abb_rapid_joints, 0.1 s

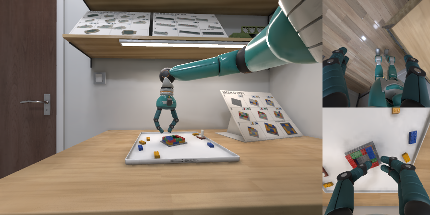R joints 92 100 -67 103 102 -82 -27, 476 -419 67, 2 3 -100, 60 80 4, 19, tips 0 -19 146, 12 18 147, -12 18 147. L joints 138 69 -85 103 -63 95 -26, 470 156 219, 0 0 -100, 0 -100 0, 126, tips 0 75 145, 12 -74 147, -12 -74 147. Torso joints 385. Base. Head -46 0. Camera 158 -65 162, 70 -72 0, -72 -70 0
T_ROB_R: MoveAbsJ [92.3,99.8,-66.5,103.0,102.4,-82.4,-26.7], vmax, fine, tool0;
T_ROB_R: g_MoveTo 19.3;
T_ROB_R: Set_thumb [0.0,-18.8,146.0];
T_ROB_R: Set_index [11.5,17.6,146.9];
T_ROB_R: Set_middle [-11.5,17.6,146.8];
T_ROB_L: MoveAbsJ [137.7,69.4,-84.5,103.4,-63.3,95.0,-25.8], vmax, fine, tool0;
T_ROB_L: g_MoveTo 126.1;
T_ROB_L: Set_thumb [0.0,75.1,145.4];
T_ROB_L: Set_index [11.5,-74.1,146.5];
T_ROB_L: Set_middle [-11.5,-74.1,146.5];
Set_torso [384.7];
Set_base [0.0,0.0,0.0];
Set_head [-45.8,-0.1];

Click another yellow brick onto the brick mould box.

T_ROB_R: MoveAbsJ [93.4,89.7,-66.3,92.7,98.5,-85.1,-28.4], vmax, fine, tool0;
T_ROB_R: g_MoveTo 21.3;
T_ROB_R: Set_thumb [0.0,-19.7,145.9];
T_ROB_R: Set_index [11.5,18.8,146.9];
T_ROB_R: Set_middle [-11.5,18.7,146.9];
Set_base [0.0,-0.2,0.0];
Set_head [-45.7,-0.1];
